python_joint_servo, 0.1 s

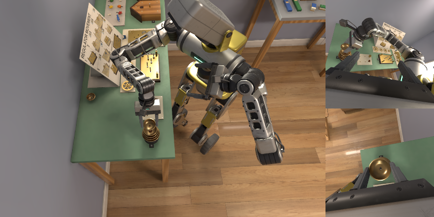R joints 70 26 -64 111 -113 90 28, 438 -9 173, 27 32 -91, 76 -65 0, 57. L joints 72 50 -16 144 -69 76 46, 249 68 406, 23 -85 -47, -84 -42 34, 110. Torso joints 411. Base. Camera 689 332 1118, -33 -33 -88, -70 72 -1
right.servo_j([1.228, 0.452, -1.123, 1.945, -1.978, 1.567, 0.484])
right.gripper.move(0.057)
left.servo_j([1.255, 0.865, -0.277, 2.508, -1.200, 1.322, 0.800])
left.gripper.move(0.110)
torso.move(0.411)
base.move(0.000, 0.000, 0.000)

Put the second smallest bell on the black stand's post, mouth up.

right.servo_j([1.220, 0.454, -1.128, 1.945, -1.986, 1.561, 0.483])
right.gripper.move(0.047)
